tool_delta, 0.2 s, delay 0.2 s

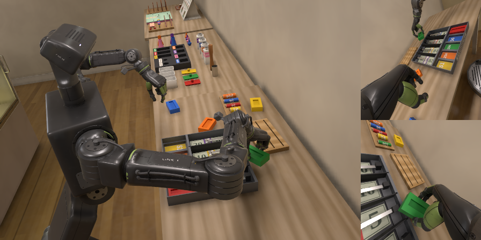R 183 750 915, 1 100 0, 77 -1 64, 47, tips 14 16 124, 24 78 125, 6 78 125, -10 42 56, -22 41 51. L -185 666 1254, 0 100 -1, -87 0 49, 14, tips 15 -26 124, 16 -68 125, 6 -43 74, -10 -41 66, -21 -39 60. Base. Camera 847, -7 53 84, 99 12 0

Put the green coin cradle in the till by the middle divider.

R567441502501500466485t504543485i498477495m499478493r500500501l500500500 L500500499500500500501t500500500i500500500m500499500l500500500 B500500500
